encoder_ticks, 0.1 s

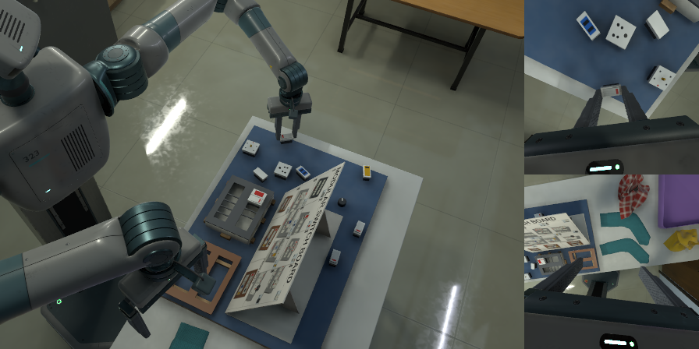R joints 124 21 -99 85 -59 96 -117, 595 -77 1279, 0 0 -100, 0 -100 0, 128. L joints 97 104 -117 115 -101 72 155, 319 622 867, 0 0 -100, -61 -79 0, 44. Torso joints 744. Base. Camera 892 -219 2133, -35 44 -83, 76 65 3
3460,2287,917,3012,1379,3144,714,128,3148,3231,718,3358,904,2867,3816,44,744,0,0,2048

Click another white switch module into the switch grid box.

3460,2287,917,3010,1379,3145,713,128,3149,3232,778,3399,924,2928,3642,32,743,0,0,2048
